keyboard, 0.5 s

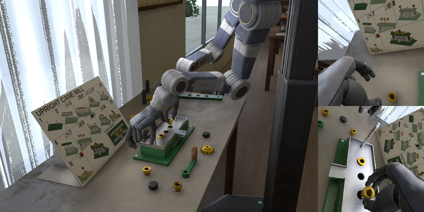R 30 532 1165, 0 100 -1, -75 -1 -66, 21, tips 14 30 124, 24 66 125, 6 66 125, -10 43 56, -22 42 51. L -72 491 886, 0 100 0, 96 0 27, 44, tips 15 -17 124, 24 -76 125, 7 -76 125, -10 -40 66, -21 -40 60. Base. Camera 622, -1 37 93, 100 3 0

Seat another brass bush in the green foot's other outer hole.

R> d3 f16 s2 j1 x15 thumb 1 -1 1 index -1 -1 0
